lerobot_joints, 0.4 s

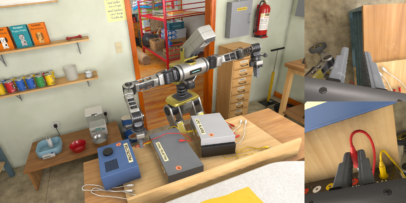R joints 100 101 -110 85 -91 79 93, 283 -612 75, 0 0 -100, -95 31 0, 11. L joints 90 84 -63 117 -85 107 -87, 358 387 273, 16 4 -99, 86 -50 12, 24. Torso joints 398. Base. Camera 1205 -1011 897, -77 43 -47, 53 84 -10
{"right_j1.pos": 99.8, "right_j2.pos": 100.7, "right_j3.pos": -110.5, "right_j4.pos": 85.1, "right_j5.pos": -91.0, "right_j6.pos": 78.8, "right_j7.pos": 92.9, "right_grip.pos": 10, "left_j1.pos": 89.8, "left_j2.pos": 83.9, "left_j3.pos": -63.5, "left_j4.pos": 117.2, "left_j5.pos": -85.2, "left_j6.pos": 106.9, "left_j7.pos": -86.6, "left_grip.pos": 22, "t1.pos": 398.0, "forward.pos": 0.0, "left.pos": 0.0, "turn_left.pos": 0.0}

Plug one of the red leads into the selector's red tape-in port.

{"right_j1.pos": 98.2, "right_j2.pos": 92.7, "right_j3.pos": -110.6, "right_j4.pos": 83.0, "right_j5.pos": -89.0, "right_j6.pos": 77.4, "right_j7.pos": 94.2, "right_grip.pos": 0, "left_j1.pos": 89.8, "left_j2.pos": 84.4, "left_j3.pos": -63.4, "left_j4.pos": 117.3, "left_j5.pos": -85.1, "left_j6.pos": 106.8, "left_j7.pos": -86.9, "left_grip.pos": 22, "t1.pos": 398.0, "forward.pos": 0.0, "left.pos": 0.0, "turn_left.pos": -4.0}
